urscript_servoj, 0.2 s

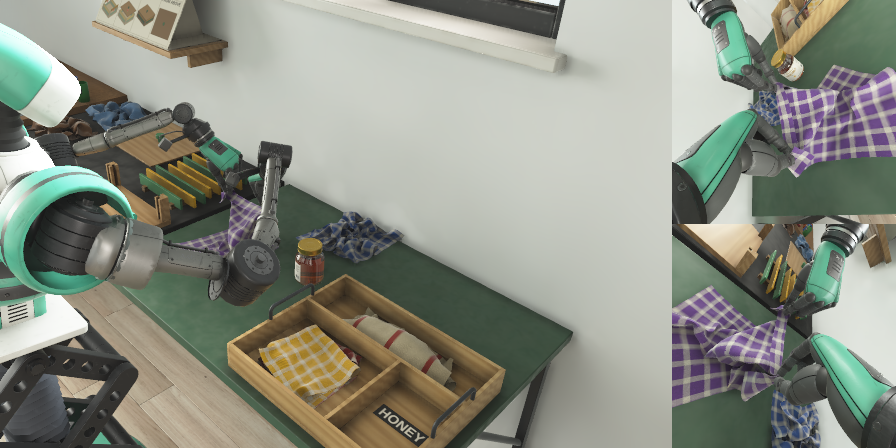R joints 66 25 -52 85 67 -70 -36, 587 -23 135, 22 -5 -97, 24 97 0, 0, tips 16 40 123, 17 54 124, 6 45 63, -10 43 56, -22 41 51. L joints 57 36 -40 88 73 -74 -47, 584 130 126, 21 5 -98, -24 97 0, 0, tips 15 -38 126, 17 -52 126, 6 -45 63, -10 -43 56, -22 -42 51. Torso joints 237. Base. Camera -244 -1034 888, 62 58 -52, 70 -71 5
servoj([1.1473, 0.4365, -0.9067, 1.4786, 1.1777, -1.2188, -0.6243]) # right
rq_move(255) # right
set_thumb([0.016, 0.040, 0.123]) # right
set_index([0.017, 0.054, 0.124]) # right
set_middle([0.006, 0.045, 0.063]) # right
set_ring([-0.010, 0.043, 0.056]) # right
set_little([-0.022, 0.041, 0.051]) # right
servoj([0.9990, 0.6207, -0.7054, 1.5432, 1.2730, -1.2856, -0.8216]) # left
rq_move(255) # left
set_thumb([0.015, -0.038, 0.126]) # left
set_index([0.017, -0.052, 0.126]) # left
set_middle([0.006, -0.045, 0.063]) # left
set_ring([-0.010, -0.043, 0.056]) # left
set_little([-0.022, -0.042, 0.051]) # left
set_torso([0.237])
set_base([0.000, 0.000, 0.0000])

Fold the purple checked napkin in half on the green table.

servoj([1.1400, 0.3938, -0.9182, 1.3660, 1.1655, -1.1599, -0.7047]) # right
set_thumb([0.017, 0.052, 0.119]) # right
set_index([0.019, 0.043, 0.119]) # right
set_middle([0.006, 0.044, 0.064]) # right
servoj([1.0053, 0.5699, -0.7214, 1.4264, 1.2581, -1.2387, -0.8989]) # left
rq_move(254) # left
set_thumb([0.017, -0.059, 0.118]) # left
set_index([0.020, -0.034, 0.118]) # left
set_ring([-0.011, -0.043, 0.056]) # left
set_little([-0.021, -0.041, 0.052]) # left
set_base([0.000, 0.000, 0.0001])
